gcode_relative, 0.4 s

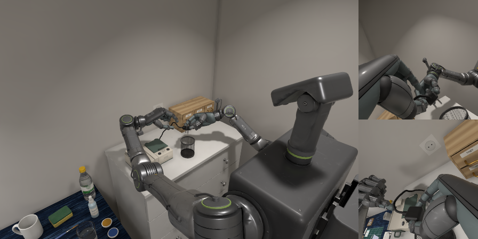R 678 -189 160, -6 97 -23, 96 0 -26, 17, tips 18 32 148, 18 80 149, 8 54 75, -12 51 67, -26 50 60. L 704 -102 200, -29 -73 -61, 10 61 -78, 12, tips 18 -35 148, 18 -77 150, 7 -52 89, -12 -48 79, -25 -46 71. Camera -83 527 791, 66 -56 -49, -65 -76 -1

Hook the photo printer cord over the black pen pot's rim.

T1 G91 G1 X0.0 Y0.0 Z0.0 A0.0 B0.0 C0.0 S1.8
T2 G91 G1 X-2.2 Y-6.1 Z-5.3 A-0.7 B-0.8 C-0.7 S11.7
